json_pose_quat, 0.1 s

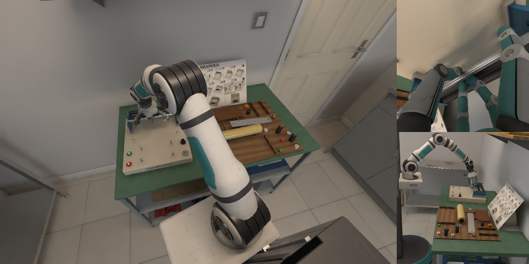R 730 88 142, 33 -9 -94, 91 -23 34, 10, tips 0 -13 146, 89 -29 145, 8 10 146, -7 11 146, -89 -29 145. Base. Camera 12 153 818, 57 -29 -77, -45 -89 0
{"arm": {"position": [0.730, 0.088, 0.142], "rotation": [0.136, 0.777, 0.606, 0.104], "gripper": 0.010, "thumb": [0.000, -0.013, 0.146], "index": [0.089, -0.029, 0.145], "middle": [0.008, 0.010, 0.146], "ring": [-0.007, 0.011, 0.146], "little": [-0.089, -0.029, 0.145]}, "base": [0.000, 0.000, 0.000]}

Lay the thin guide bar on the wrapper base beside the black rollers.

{"arm": {"position": [0.729, 0.088, 0.140], "gripper": 0.000, "thumb": [0.000, 0.005, 0.135], "index": [0.090, -0.029, 0.145], "middle": [0.004, -0.004, 0.137], "ring": [-0.002, -0.005, 0.137], "little": [-0.090, -0.029, 0.145]}}
